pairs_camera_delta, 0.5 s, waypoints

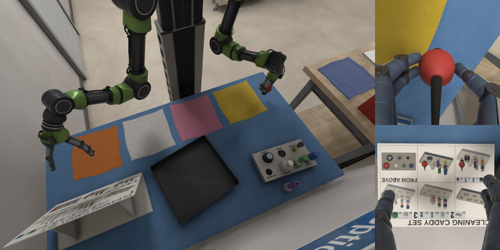R -457 137 713, 23 84 49, 90 -38 23, 126, tips 0 -75 146, 12 74 147, -12 74 147. L 456 -218 1029, 3 47 88, 79 -56 27, 47, tips 0 32 146, 12 -31 147, -12 -32 147. Base. Camera 1738, -3 -47 -88

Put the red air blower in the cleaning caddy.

R: position x=+0 y=+0 z=+0 | L: position x=-52 y=+158 z=-108 rotation rx=+1.0 ry=+16.3 rz=+31.6 grip=-15 thumb thumb_x=+0 thumb_y=-7 thumb_z=-1 index index_x=+0 index_y=+6 index_z=-1 middle middle_x=+0 middle_y=+6 middle_z=-1 | base forward=+0 left=+0 turn_left=+0.0
